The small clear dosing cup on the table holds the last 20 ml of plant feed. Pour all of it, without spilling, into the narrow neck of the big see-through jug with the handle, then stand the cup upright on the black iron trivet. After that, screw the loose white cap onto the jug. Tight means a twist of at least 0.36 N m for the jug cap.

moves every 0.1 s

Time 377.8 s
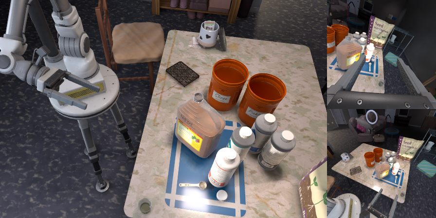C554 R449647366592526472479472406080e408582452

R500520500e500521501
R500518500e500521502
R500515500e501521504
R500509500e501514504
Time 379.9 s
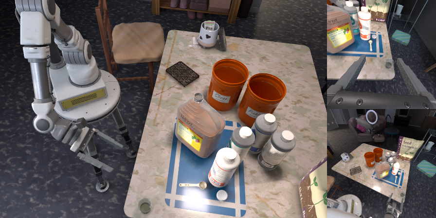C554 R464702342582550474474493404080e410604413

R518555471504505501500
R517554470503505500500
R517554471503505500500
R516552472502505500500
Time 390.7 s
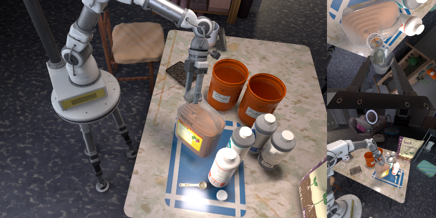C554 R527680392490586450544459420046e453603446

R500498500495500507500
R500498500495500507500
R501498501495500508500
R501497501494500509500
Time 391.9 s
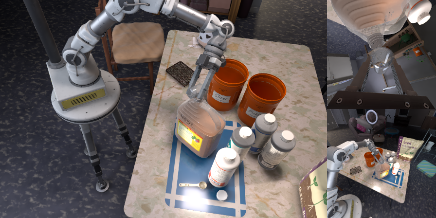C554 R528676393460558429561459432046e472617452

hold
hold
hold
R500500500500500499500
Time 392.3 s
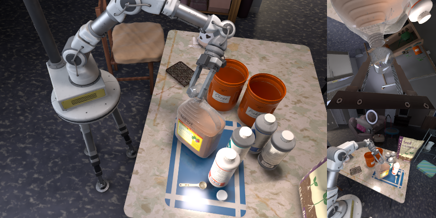C554 R528675393459557429562460432046e473618453

R500500499501500498500
R499501499503500495500
R498501499505500492500
R497501499508500489500e480484491
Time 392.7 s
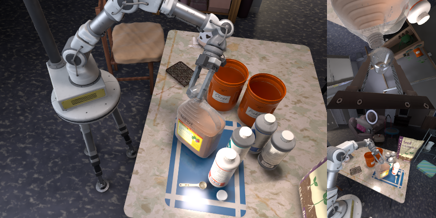C554 R528676393463562431559459431046e470615452

R498501498509500486500
R497500497510500485500
R497500500511499485500
R497498506512498485500
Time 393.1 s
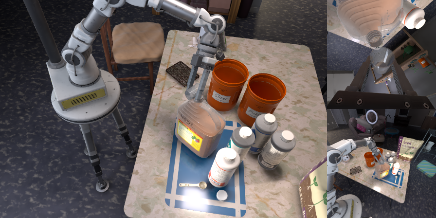C554 R527676392477578441551458425046e460607448

R497497514513496487500
R497498528516493489500
R497502541519490491500
R500511552521487493500
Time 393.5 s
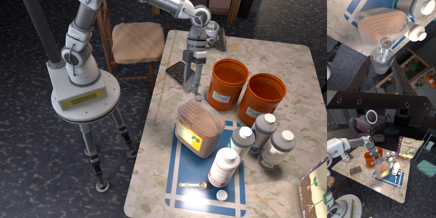C554 R525676403496591459552467421046e447600448

R503520556522485494500
R506529557522484494500
R507534555521485494500
R509538554521485494500
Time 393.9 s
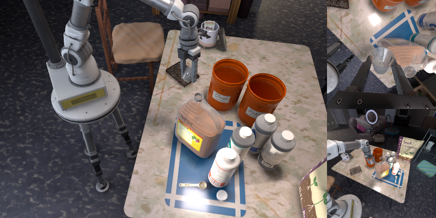C554 R527687426509599489567486427046e441598449

R509539552521486494500e505504488
R508539552520487494500e509506485
R507539551519487493500
R506539552519486493500
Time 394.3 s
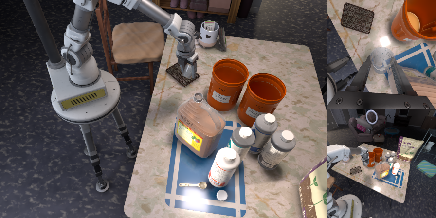C554 R530703448517596520580499439046e445600444

R505539551519487493500
R505538552520488493500
R504538553520488493500e528529461
R503536552519487492500
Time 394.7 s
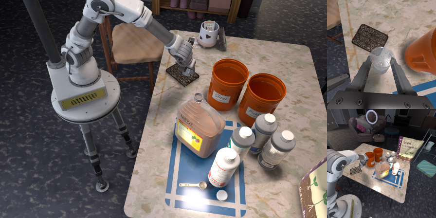C554 R532719470519585549589505455046e455608432

R501535552519488491500
R499535551520489491500
R499534549520489491500
R499533543517491491500
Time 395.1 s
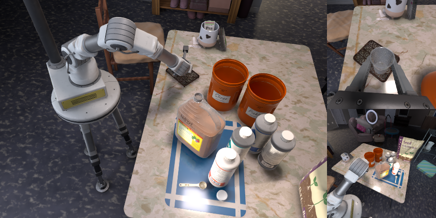C554 R532733491518566573596504472046e469631413

R498532536514493493500
R498529523509496495500
R499525512505498497500
R500517504
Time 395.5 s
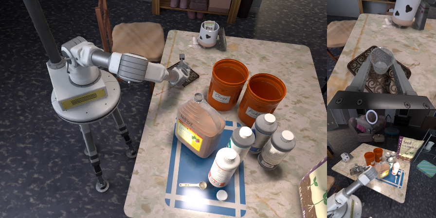C554 R531745502517553583598500480046e476654404

R500512501
R500507500
hold
hold
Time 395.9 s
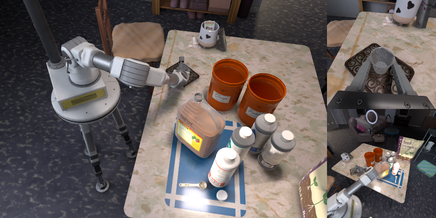C554 R531748502517553583598500480046e477657403

R500501499499500500524
hold
R500501500500500500500
hold
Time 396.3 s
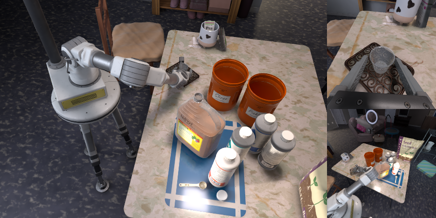C554 R531749502517553583598500480070e477657403

hold
R500497500
R500494499
R499487497e494490498
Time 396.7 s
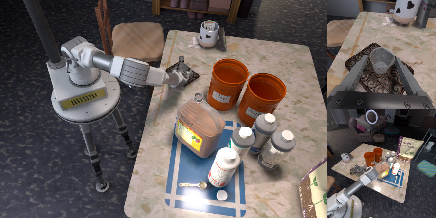C554 R531748502517553583598500480070e477656403

R499479495e491483498
R498471489500501500500
R499464483500502500500
R499462472500503500500
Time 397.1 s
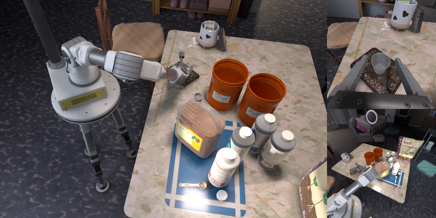C554 R530736497519553583598500478070e471646402

R500461463499505500500
R499461456499506500500
R499461453499507500497
R499462451499507500500
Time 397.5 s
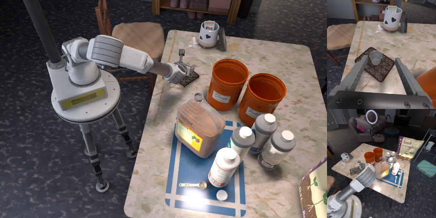C554 R530720480526554580595499470067e456630401

R499462450499508500497e460471500
R499462449500508499500e461474502
R498463449500508499497e464476506
R498463450499508499500e467478509
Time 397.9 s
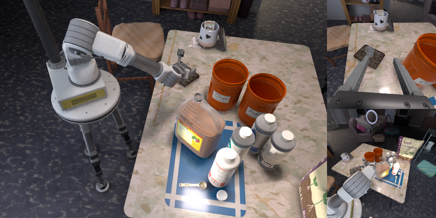C554 R530704459535555576591498459061e440618402

R498463449499509499497
R497464448499509499500
R497465448500509499497
R497467446500510499500
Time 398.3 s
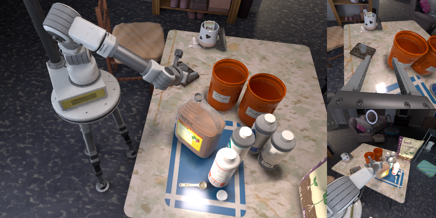C554 R529689438546555570585496448055e428610407

R497469444500511499497
R497474443500511499500e484497501
R497480441500511499497e487501495
R497491440500511499500e491506490
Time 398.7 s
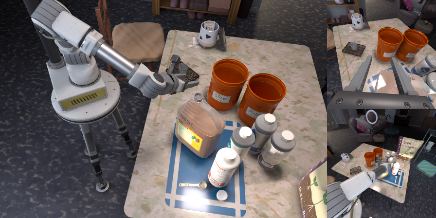C554 R528678413557555561576495435049e421608408

R498500440500512500500e495510485
R500513441501512501500
R503523442501512501500
R506532446501512501500
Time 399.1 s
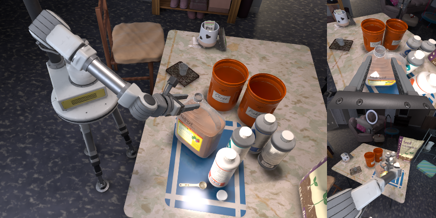C554 R528682389566555551563496423049e421614400

R507536449500512502500
R508541451500512502500
R510542453500512501500e509531474
R512544454501512501500e510535474
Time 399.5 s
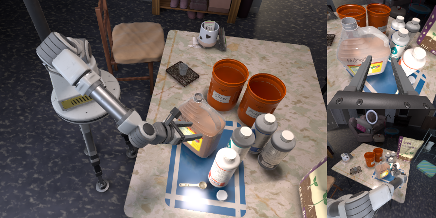C554 R532698368572556540550498413049e425626389

R513545455501512501500e513535478
R515546457500512502500e515537480
R515546458500512501500e516538482
R518546459500512501500e518540485
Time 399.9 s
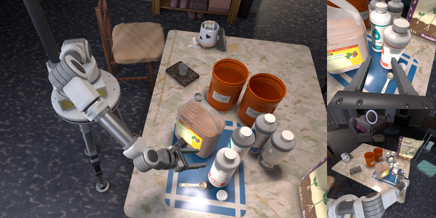C554 R538717350577557529535500406049e431642380

R520546461500513501500
R523546463499513500500
R525544465499513500500
R524537471500512500500
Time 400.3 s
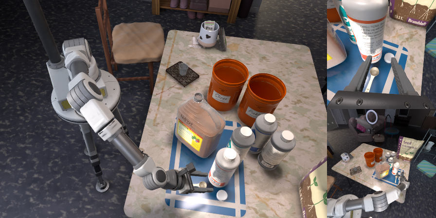C554 R547737334580558515518500402049e441660376

R522529478500510500500
R515519486499506499500
R509510493499503499500
hold
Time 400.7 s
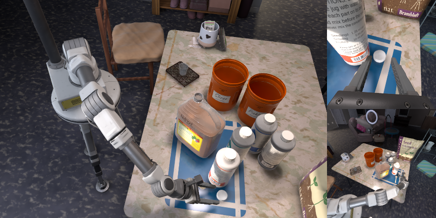C554 R554746328582557507509500400049e447671377

R502500500500501500500
hold
hold
hold
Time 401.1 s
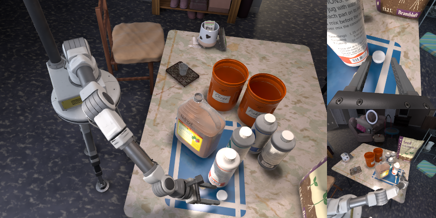C554 R554746328582557507508500400049e447671377

R502503500
R505506501
R510512503
R514515503
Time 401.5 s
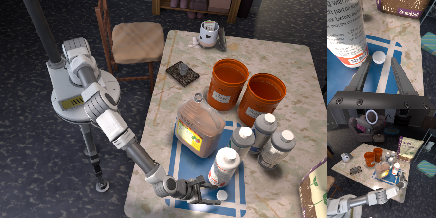C554 R556748328582557507508500400049e449674378

R515516503
R513512502
R508507501
R505504500500500500493
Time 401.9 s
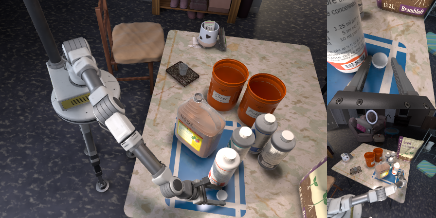C554 R561753329582557507508500400049e454681380

hold
R501500500500500500493
R500500501500500500493
hold
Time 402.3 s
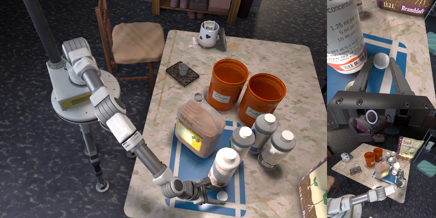C554 R562754329582557507508500400040e455682380

R500500500
hold
R499498499500500500493
R499496499
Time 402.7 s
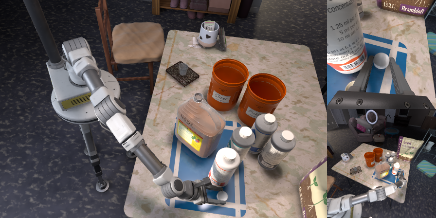C554 R562753329582557507508500400040e455681380

R498489497
R498483495
R495475492500501500500
R492471492500503500500
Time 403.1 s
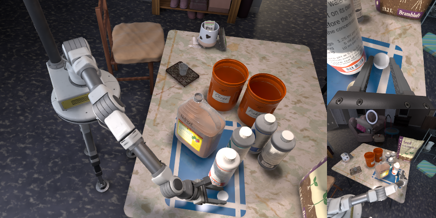C554 R561747327582557507508500400040e454677380

R487466493500506500500
R483464496500509500500
R478460501500513500500
R475457507500516500500
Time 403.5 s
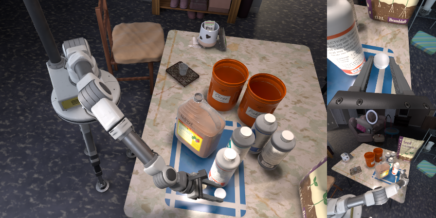C554 R554732326582557496495500400040e444657379

R474455514500517501500
R475454521500518501500
R478454527501519501500
R481455531501520500500
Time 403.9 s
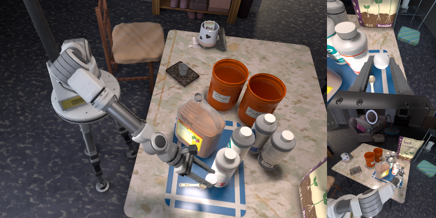C554 R544712333578557474469500405040e430632386

R487457535500520500500e483457531
R491459537500520500500e497457539
R496459542500520500500e508456548
R497462544500520501500e513460551
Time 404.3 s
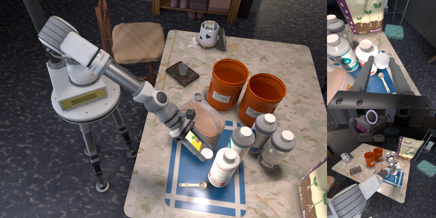C554 R539694348567557453443500418040e426614401

R498466546500520501500
R498468549500520500500
R497472551500519500500
R497476554501517500500
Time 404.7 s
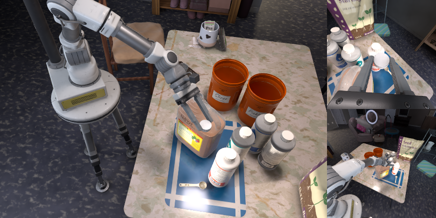C554 R537681369552557436422500437040e431602421

R496483555501516501500
R495489553500514501500e512497519
R496494547500511500500
R496499538500509500500
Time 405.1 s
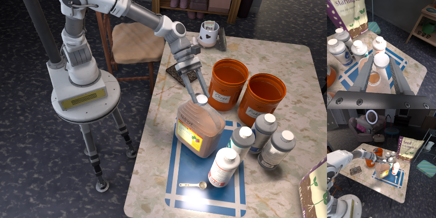C554 R535675390538557427411500454040e435600431

R497501524
R499502513500503500500
hold
hold
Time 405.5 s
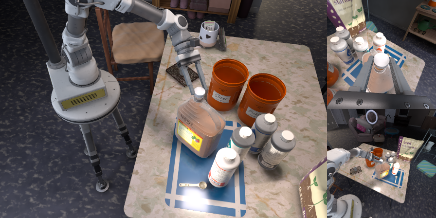C554 R534676398534557425409500459040e438600433

hold
hold
hold
R500502501
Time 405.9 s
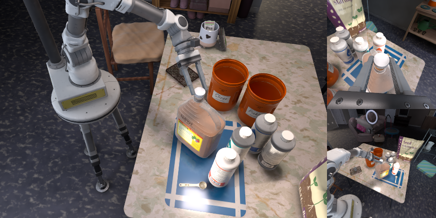C554 R534676397534557425409500459040e438600433

R500505502
R500509502
R500511501
R501512501
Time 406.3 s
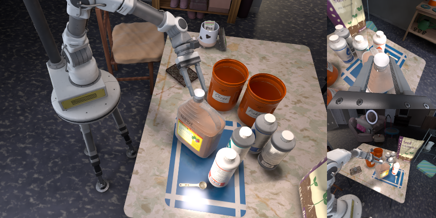C554 R534679398534557425409500459040e440601432

R501511501
R500508500
R499505499
hold
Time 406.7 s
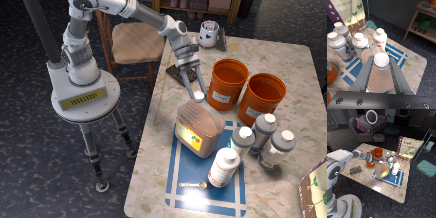C554 R535682398534557425409500459040e441602431

hold
R500501500500500501522
hold
R500501499500500500500
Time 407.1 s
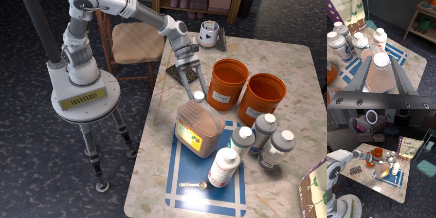C554 R535683398533557425409500459057e441602431

hold
R500500500502498501500
R500500500505495503500
R500501500510489508500e482495495
